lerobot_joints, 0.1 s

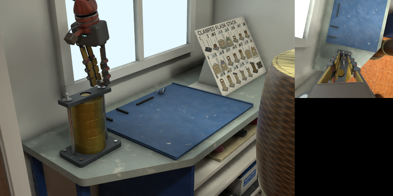R joints -28 30 34 74 -17 44 111, 622 247 224, 7 -19 -98, -94 -33 -1, 27. Torso joints 445. Base. Camera -200 819 568, 68 -63 -38, -69 -73 -3
{"j1.pos": -27.7, "j2.pos": 30.0, "j3.pos": 34.2, "j4.pos": 74.0, "j5.pos": -17.2, "j6.pos": 44.3, "j7.pos": 111.1, "grip.pos": 21, "t1.pos": 444.6, "forward.pos": 0.0, "left.pos": 0.0, "turn_left.pos": 0.0}

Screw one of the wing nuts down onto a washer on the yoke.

{"j1.pos": -27.4, "j2.pos": 29.5, "j3.pos": 34.2, "j4.pos": 74.4, "j5.pos": -16.4, "j6.pos": 43.9, "j7.pos": 110.3, "grip.pos": 25, "t1.pos": 444.6, "forward.pos": 0.1, "left.pos": 0.0, "turn_left.pos": 0.0}
